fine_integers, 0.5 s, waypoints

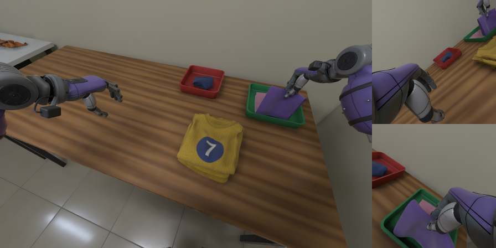R 609 -394 141, 3 14 -99, 98 -18 0, 0, tips 17 38 125, 21 53 126, 4 52 127, -13 45 121. L 503 240 178, 19 -12 -97, -84 49 -23, 49, tips 15 -15 124, 21 -79 125, 3 -80 126, -13 -80 122. Base. Head 0 52. Camera 168 0 506, 62 0 -78, 0 -100 0
60892,-39385,14090,-23429,-19486,-1640,0,1681,3826,12541,2106,5322,12647,403,5176,12676,-1251,4500,12085,50256,24034,17760,-15037,26139,-3006,4932,1451,-1498,12425,2093,-7905,12542,349,-7956,12567,-1277,-7975,12180,0,0,0,-4,9022

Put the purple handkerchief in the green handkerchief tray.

59829,-39093,11937,-23674,-19239,-1671,0,1700,5797,11845,1974,3869,12131,453,4471,12336,-1245,4475,12076,50257,24030,17761,-15037,26137,-3002,4944,1462,-1478,12426,2089,-7871,12544,353,-7915,12564,-1274,-7979,12183,-7,15,0,-20,9022
